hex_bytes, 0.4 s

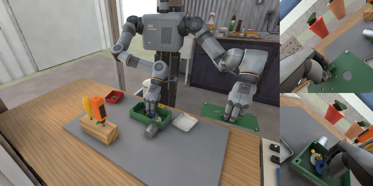R 52 483 602, 1 100 0, -56 1 -83, 14, tips 16 31 123, 25 63 125, 6 61 125, -14 43 57. L 331 385 429, 0 100 0, 56 0 83, 6, tips 18 -37 124, 25 -60 124, 6 -58 124, -13 -38 60. Camera 548, -2 53 85, 100 4 0

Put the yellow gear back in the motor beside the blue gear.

7A555766A800800800C498008008008008008008008008008037F185D800800800800800800FFF800800800800800800800800800800800800
